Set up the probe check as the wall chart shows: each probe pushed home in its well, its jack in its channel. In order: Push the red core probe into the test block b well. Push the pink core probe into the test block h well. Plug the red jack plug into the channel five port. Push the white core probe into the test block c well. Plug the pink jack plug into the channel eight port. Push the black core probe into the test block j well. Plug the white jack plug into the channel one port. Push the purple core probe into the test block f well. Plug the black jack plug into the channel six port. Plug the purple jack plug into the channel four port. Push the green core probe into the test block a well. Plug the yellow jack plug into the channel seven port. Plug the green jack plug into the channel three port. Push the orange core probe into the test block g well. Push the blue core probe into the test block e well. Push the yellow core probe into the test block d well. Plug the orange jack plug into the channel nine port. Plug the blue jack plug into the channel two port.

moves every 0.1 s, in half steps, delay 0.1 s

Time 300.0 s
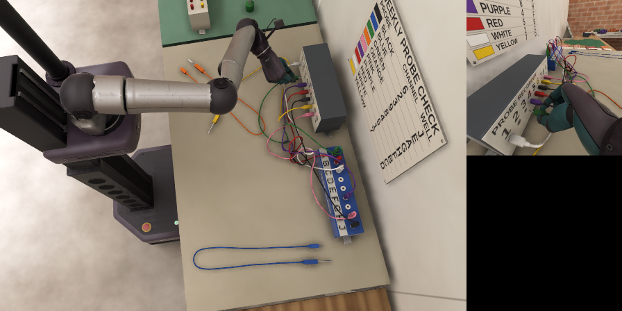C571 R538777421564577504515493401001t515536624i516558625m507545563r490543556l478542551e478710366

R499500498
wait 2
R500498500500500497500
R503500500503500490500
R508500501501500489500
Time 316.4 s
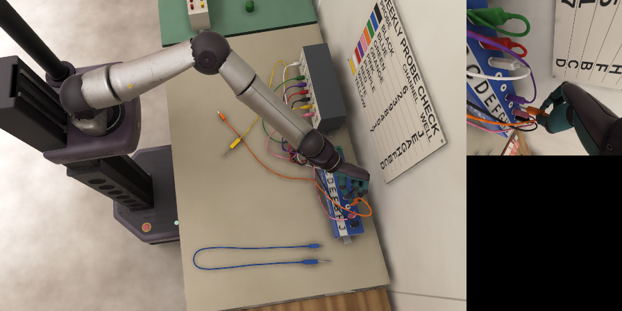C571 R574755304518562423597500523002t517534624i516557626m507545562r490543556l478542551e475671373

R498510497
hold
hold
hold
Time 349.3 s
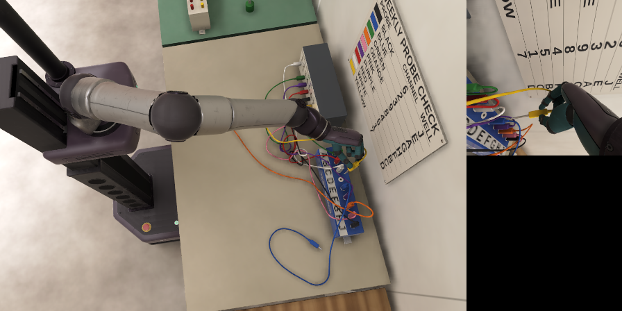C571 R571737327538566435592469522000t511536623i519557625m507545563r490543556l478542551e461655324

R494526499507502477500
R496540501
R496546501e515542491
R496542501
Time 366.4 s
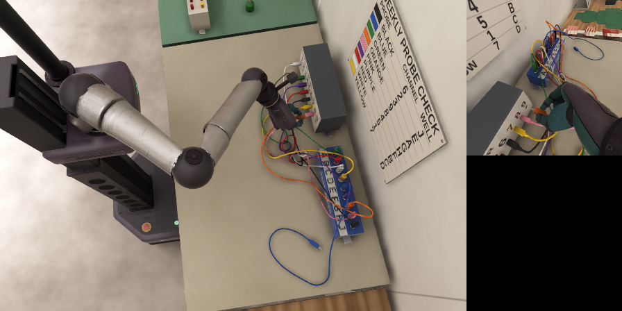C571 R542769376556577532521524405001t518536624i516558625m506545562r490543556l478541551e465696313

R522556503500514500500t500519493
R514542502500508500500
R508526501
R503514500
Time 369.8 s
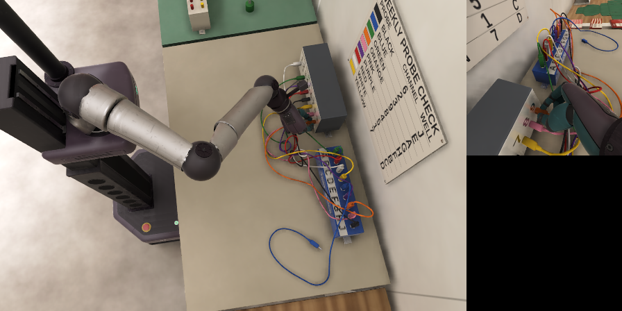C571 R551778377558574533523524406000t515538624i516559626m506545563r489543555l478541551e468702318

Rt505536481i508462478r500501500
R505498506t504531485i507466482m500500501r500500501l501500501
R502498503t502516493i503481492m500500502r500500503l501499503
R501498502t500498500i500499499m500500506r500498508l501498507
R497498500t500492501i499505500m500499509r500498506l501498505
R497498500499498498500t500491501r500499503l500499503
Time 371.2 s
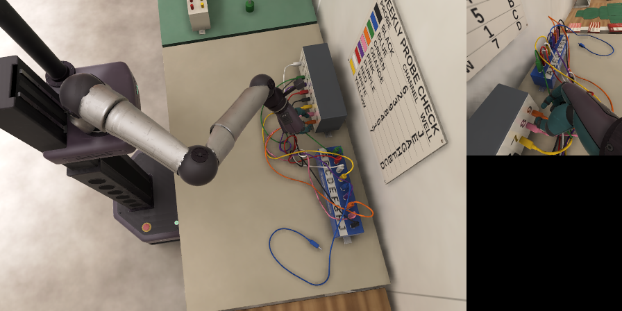C571 R546770374559574533523524406010t515529624i515564626m506544574r490541566l479539560e465696312

R426424441486536501500e487454483
R421436422481550502500e489466486
R427452402480556503500e489476486
R446470382480556503500e485484481
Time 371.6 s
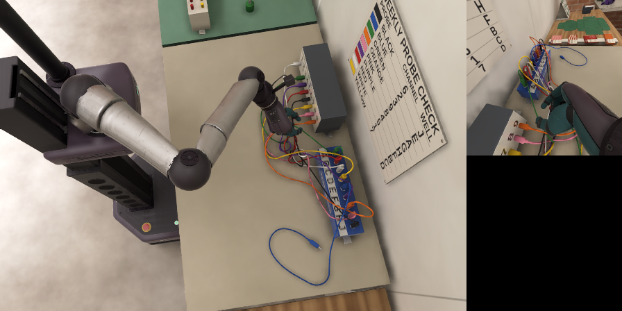C571 R535758363563576514503516401009t515529624i515564626m506544574r490540566l479539560e462689308

R466490365481554502500e479494473
R484504353484550502500e475502471
R495510347486548501500e474504467
R504514345488544501500e471506466
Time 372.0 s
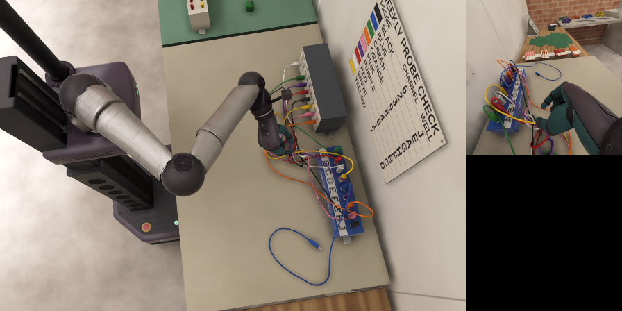C571 R530756340562577487473506404009t515529624i515564626m506544574r490540566l479539560e458689303

R509520346490540500500e475512471
R519532348493536501500e480520478
R530538353496530501500e484524482
R537544355497526500500e491530489
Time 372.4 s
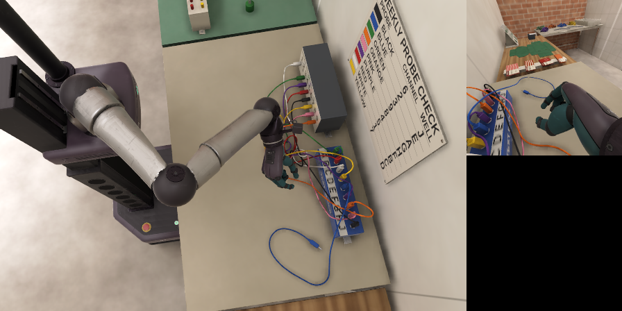C571 R532760313557576470452501413009t515529624i515564626m506544574r490540566l479539560e454691299

R540550360497522500500
R539554374499518498500
R535558392500516500500
R525560425
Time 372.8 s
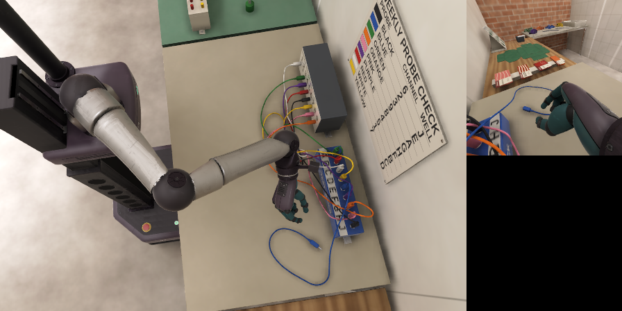C571 R539769290552576462441501420009t515529624i515564626m506544574r490540566l479539560e454697299

R516558455500506500500
R507548479
R501534492
R500518500
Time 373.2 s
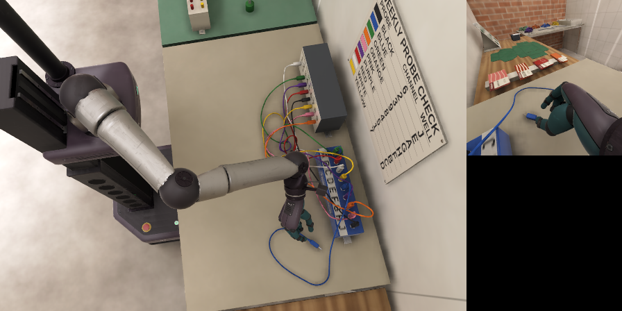C571 R541778282550577460438501422009t515529624i515564626m506544574r490540566l479539560e456702301

hold
hold
hold
hold
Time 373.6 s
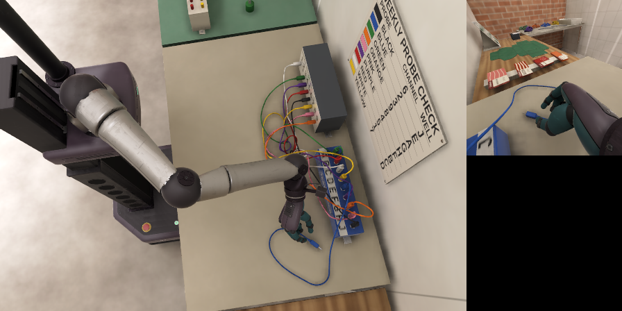C571 R542780282551576460438501422009t515529624i515564626m506544574r490540566l479539560e456703302

R504502495t500498500i500502500
R511508489
R521518478
R527526476498498501500
R522530480
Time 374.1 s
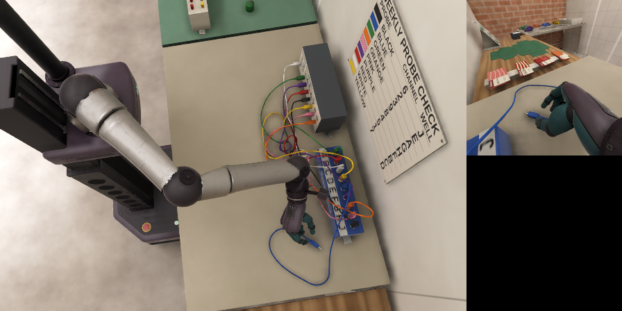C571 R544782280551576460438501422012t515527624i515565626m506544575r490540566l479539560e457705303

R516532488
R507526492
R502520496
hold
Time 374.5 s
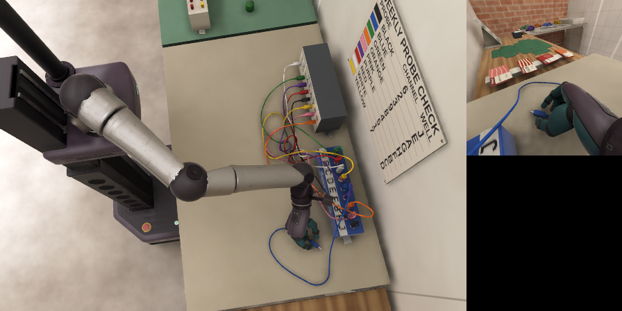C571 R547788277550577460438500421012t515527624i515566626m506544575r490540566l479539560e460710307

R498504501
hold
hold
Rt500505500i500494500
R498496501e497506500
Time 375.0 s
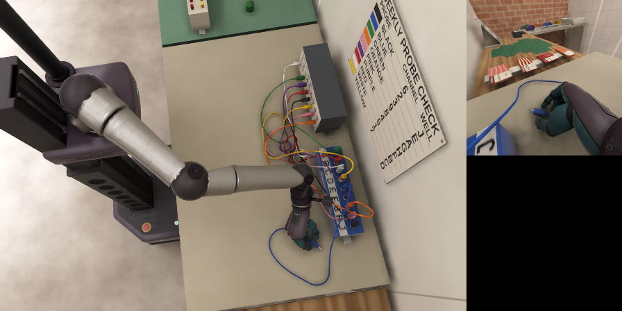C571 R547789277551576460438500421012t515528624i515565626m506544575r490540566l479539560e460710308

Rt500505500i500494500
Rt500504500i501494500
Rt500504500i501494500
Rt499500500i501496500
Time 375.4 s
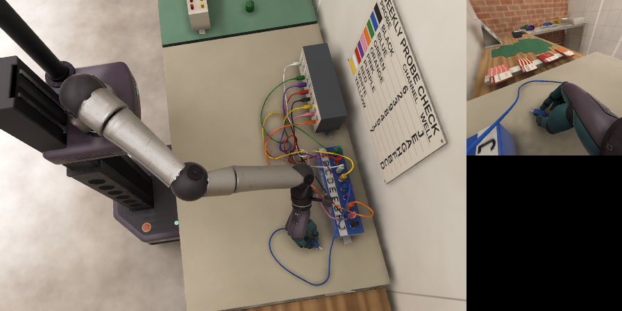C571 R547789277551576460438500421003t515533625i516558626m506544575r490540566l479539560e460711307

Rt500507498i501492497m500500499r500500499l500500499
Rt501514495i502486494m500500497r500500497l500500497
Rt502520493i503482492l501500497
Rm500500497r500500497
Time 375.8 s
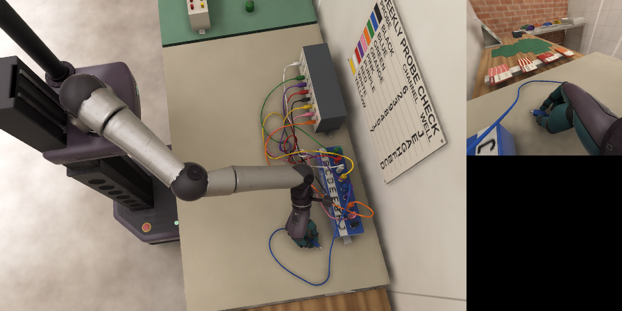C571 R547789277551576460438500421001t515534624i516556626m506544572r490540564l479539557e460711307

Rt502519493i503481492m500500497r500500497l501501497
Rm500500497
R497494500t503519493m500500497r500500497
R496486501m500500497r500501497l500500498
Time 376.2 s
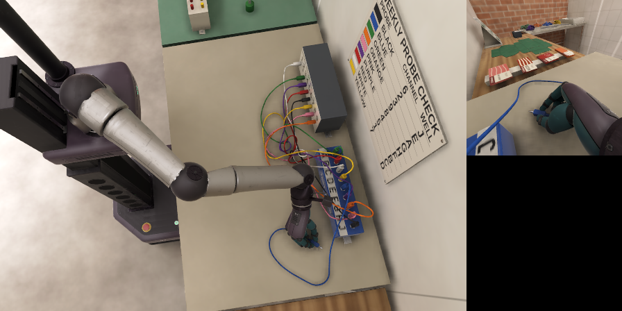C571 R547789277551576460438500421001t515534624i516556625m506544569r490540561l479540555e460711307

R492470503
R486450508500498500500m500500497r500501497l500500498
R473432518502496503500
R459420535505490506500
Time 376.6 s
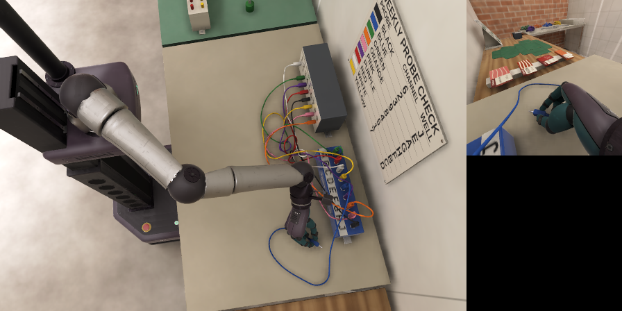C571 R546783277551577460439500421001t515534624i516556626m507544566r490541558l479540553e459708305

R442416555506484508500m500501497r500501499l500501499
R426416578507480509500e449428444
R420422595509476511500
R421432610509472511500r500501499l500501499
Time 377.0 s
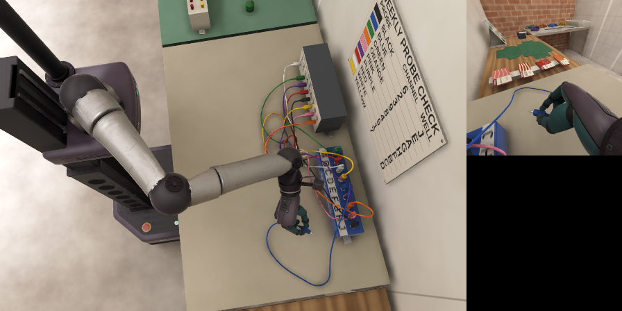C571 R537770287550580468446500416001t515534624i516556626m507545563r490542557l478541551e452696296

R428444622507468509500e470450478
R435456631506464508500e480458488
R440462638505462506500e494470499
R444466643505462506500e505474506
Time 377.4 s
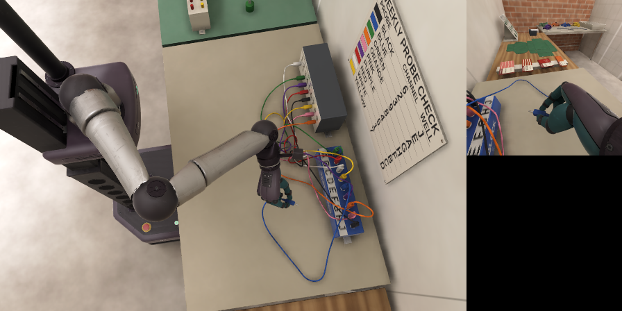C571 R525761308551584481463501407001t515534624i516556626m507545563r490542556l478542551e446687291

R445468644506462505500e513480513
R449472646506462505500e523480523
R454478647506464505500e535490531
R461482649505466504500e547496544
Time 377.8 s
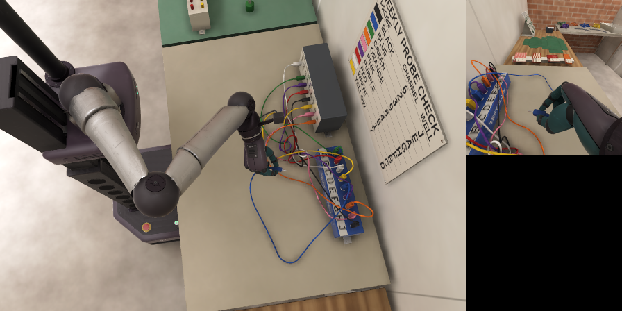C571 R516756335551586496486504401001t515534624i516556626m507545563r490542556l478542551e448682294

R468490651504470502500e559506553
R475496654504470502500e570488577
R481500654504472502500e575486594
R483502655506474501500
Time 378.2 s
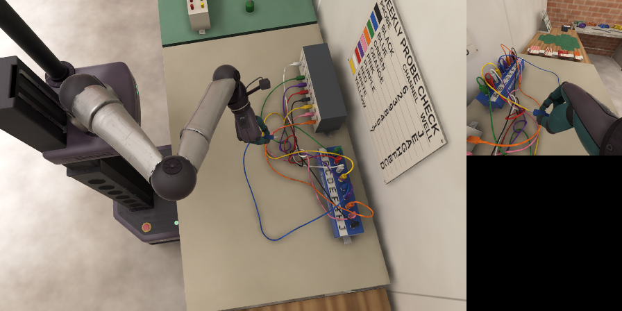C571 R512755358550586506501506400001t515534624i516556626m507545563r490542556l478542551e456682302

R485504656506474501500
R491506654506476498500e564486618
R502508653505480496500e560492626
R515510650505486494500e553506621
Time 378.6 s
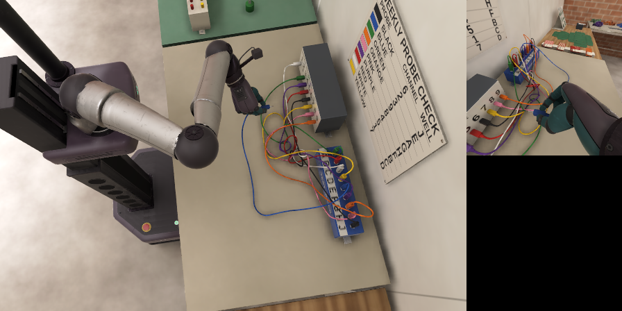C571 R510756387549586516517509402001t515534624i516556626m507545563r490542556l478542551e471680325

R530512646507490492500
R539516642508494491500
R552522632509500488500
R565528617512506486500
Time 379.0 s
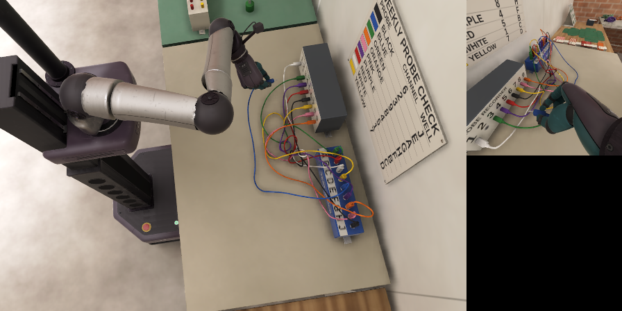C571 R515758409552583521521511403001t515534624i516556626m507545563r490542556l478542551e476683341

R575538594511510484500e513552599
R580550567509512485500e507556581
R573560542506512488500
R560566522504508492500
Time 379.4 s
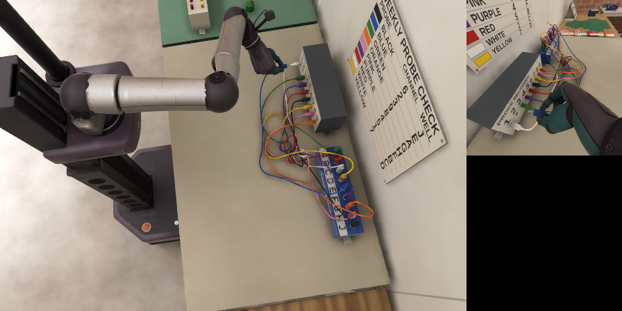C571 R528765425559578522517514402001t515534624i516556626m507545563r490542556l478542551e479691358

R543562510504504495500
R531556501t504519493r499501500
R520542500
R512526499
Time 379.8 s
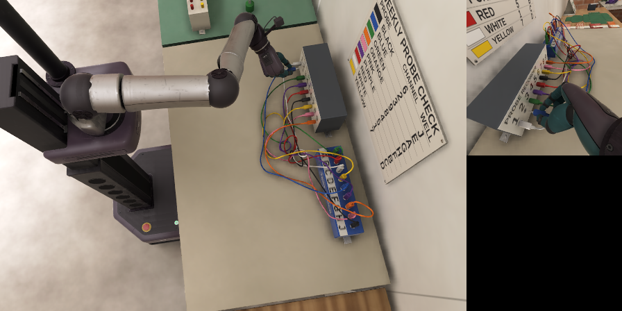C571 R536775428562576521514515402001t516534624i516556626m507545563r490543556l478542551e479698365

R506514498
hold
hold
hold
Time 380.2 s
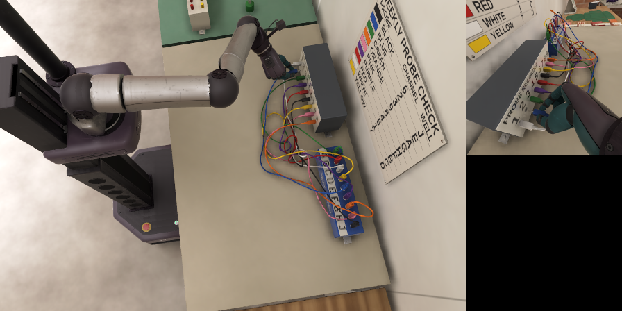C571 R537778428562576521515516402001t516534624i516556626m507545563r490543556l478542551e479700366

hold
hold
R498498497
R496498495
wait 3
R500498497
R503496498
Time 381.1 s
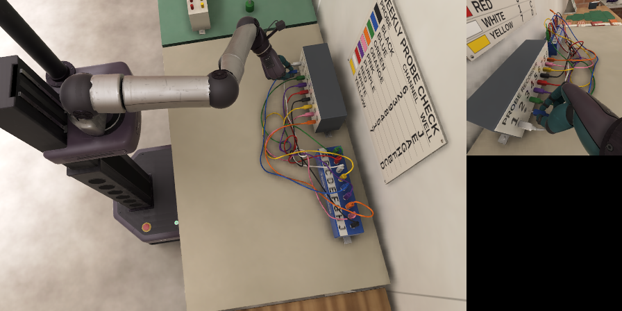C571 R537778427562576521515516402001t516534624i516556626m507545563r490543556l478542551e479700366

R508496497
R509498498
R510500500
R510500503
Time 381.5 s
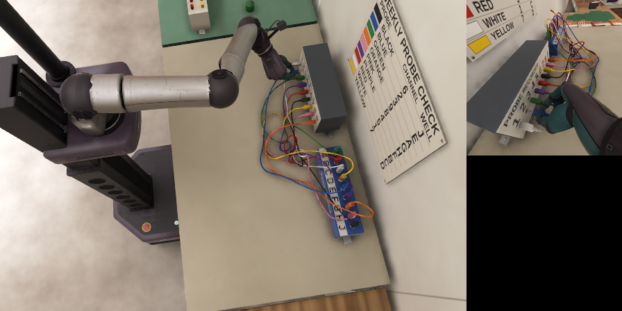C571 R538778427562576521515516402001t516534624i516556626m507545563r490543556l478542551e479700366

R511498504
R508498504
hold
R503498500
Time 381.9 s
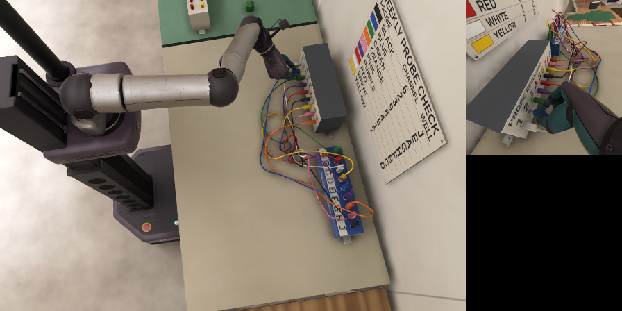C571 R540778428562576521515515402001t516534624i516556626m507545563r490543556l478542551e479701367

hold
hold
R505498504500502497500t504523491i504478490
R509498508t505534484i507467482m500500501l501500501
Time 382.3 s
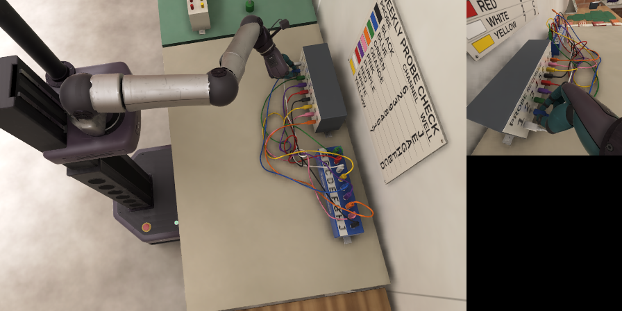C571 R540778428562576521515515402001t516534624i516556626m507545563r490543556l478542551e479701368

R512498509t506536481i508464479
R513498507500500497500t505537481
R513496507t505536481i508463478m500500499
R516498508t505535482
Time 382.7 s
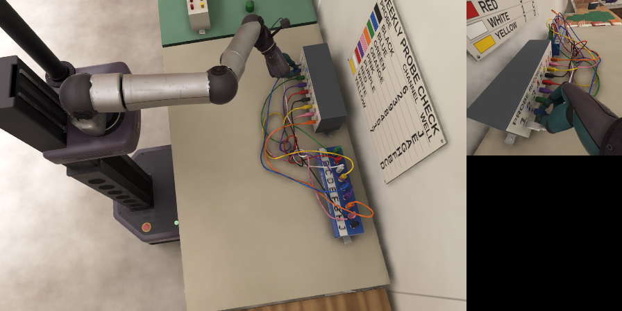C571 R541778429563575520513515402000t516536624i516557626m507545563r489543556l478542551e479701370

R518498507
R519498505
hold
hold
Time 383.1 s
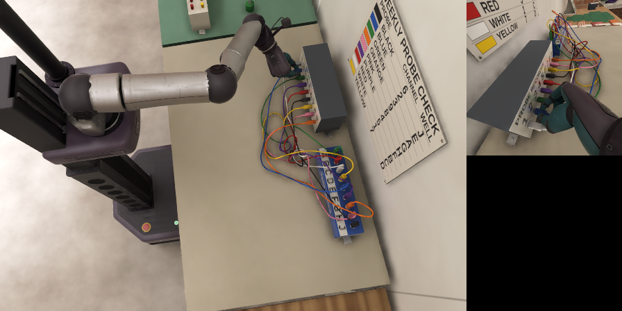C571 R542778429563575520513515402000t515537623i516558626m507545562r489543556l478542551e478701371

R509498505
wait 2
R507498502t502518493i504478491
R504498499t500499500i500499500
R502498499t500498500i500502500
R499498496t500496500i499503500
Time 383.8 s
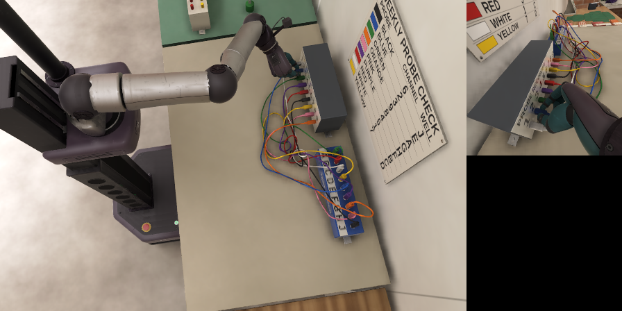C571 R543778429563575520513515402000t514537623i516559626m507545562r489543556l478542551e478701371

Rt501494500i499505499m500500502r500499502l500499501
R494498495t501494501m500497504r500498505l500500503
R492494493i500505499m500499505r500499504l500499504
R487488493m500498505r501497504l500499503e501502484
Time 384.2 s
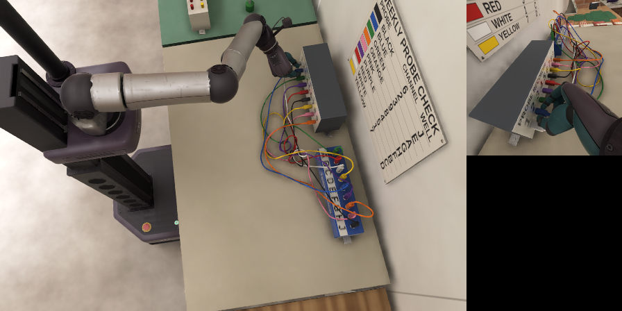C571 R543778430563575521514515402006t515532623i515562625m507543565r490542559l478541553e479701370

R477474490t499497501i499505500m500500507r501498504l501497504e502490476
R467458487t500497501i499505500l501498503
R461442485t500499500i499502500m499501504r500500502l501499503
R457434483t500501500i500499501r500500502
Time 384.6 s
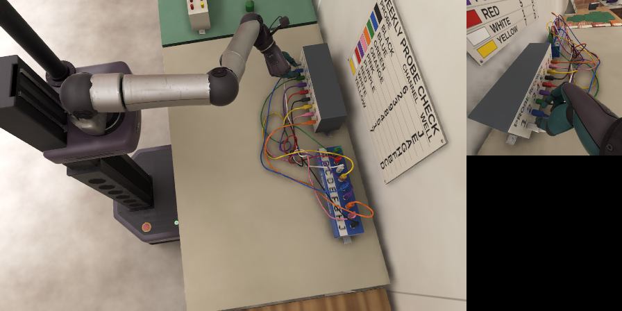C571 R539773428563575521514515402012t515528625i515567625m507543573r491539564l479539558e479698366

R461440485i500497501
R470454488m500500501r500501501l500500501
R481472492
hold
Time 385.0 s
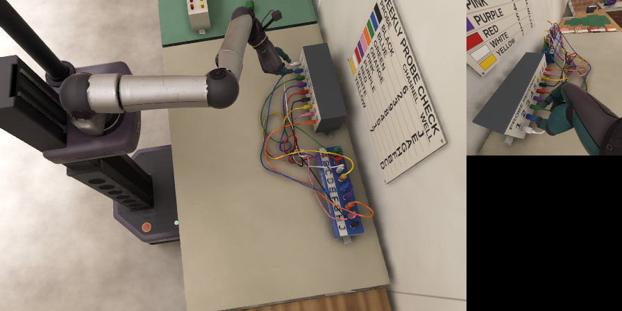C571 R533764426563575521514515402010t515529624i515565626m506543574r491540566l479539559e479692362

hold
hold
R490496490500498500500t500494500i500505500
R477492477498496501500t500483500i500517500
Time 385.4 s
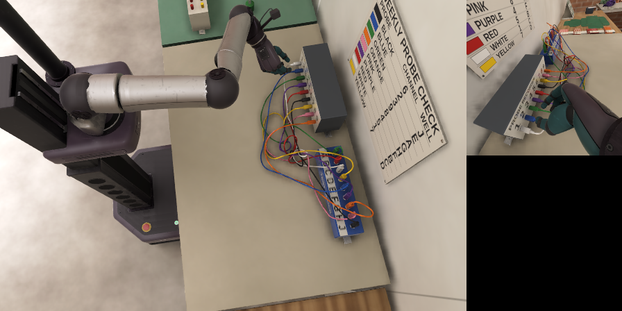C571 R532763426563575521514515402009t515529624i515564626m506543574r491540566l479539559e479692361

R457486458495490504500t500472500i500528500
R437480438492486503500t500465499i500534498
R419476419491482505500t500474498i500525497e490466412
R408476402488480504500t500485498
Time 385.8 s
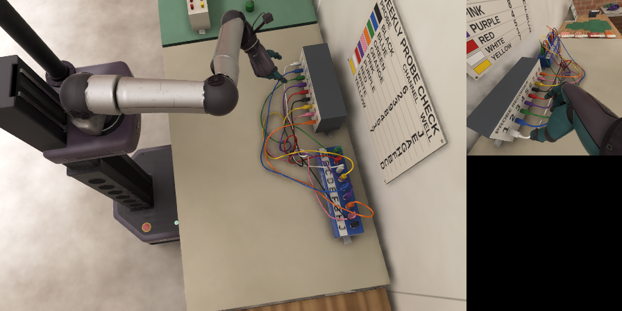C571 R525761419561576522520513403059t515497625i515598625m506543574r491540566l479539559e479688355

R407480390488478504500
R406484383488476504500
R408488379488476504500e456452382
R410492377488476504500
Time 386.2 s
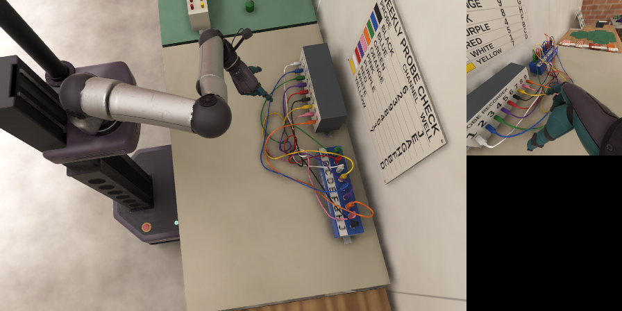C571 R508758398555579525534506406072t515488623i515605623m506543574r491540566l479539559e474679332

R418494384490476503500
R427494397491480502500
R443496420493484501500
R458498446496488501500
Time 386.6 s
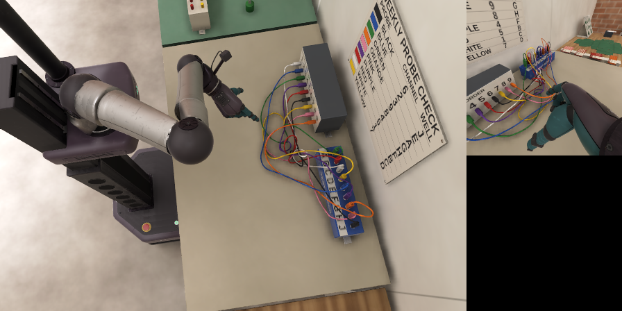C571 R495757381551581528545502411072t515488623i515605623m506543574r491540566l479539559e464671317

R477498470496494501500
hold
hold
R497500500500500500500
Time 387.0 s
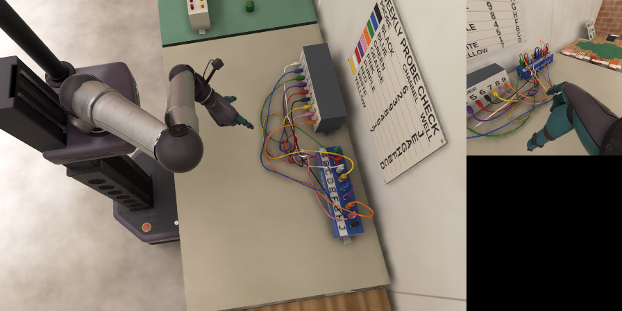C571 R493757377550582527548500412072t515488623i515605623m506543574r491540566l479539559e462669314

hold
hold
hold
hold
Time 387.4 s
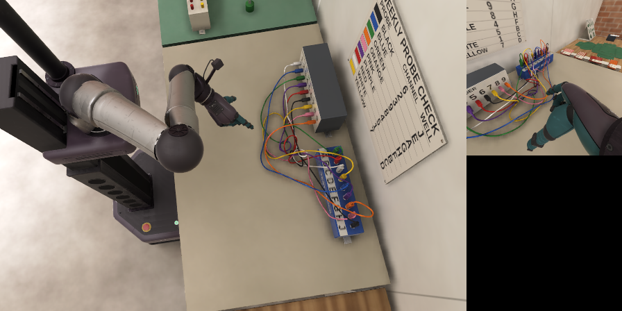C571 R492757377550582528548500412072t515488623i515605623m506543574r491540566l479539559e462669314

hold
hold
hold
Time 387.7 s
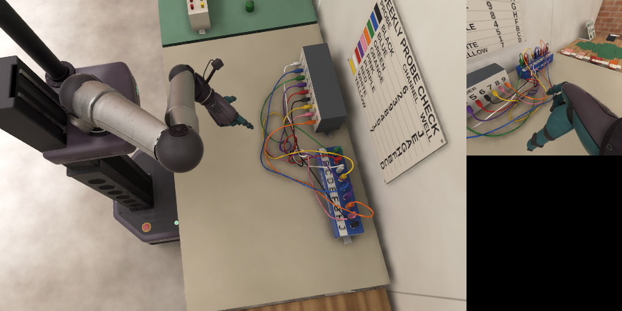C571 R492757377550582528548500412072t515488623i515605623m506543574r491540566l479539559e462669314

hold
hold
hold
hold
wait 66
done
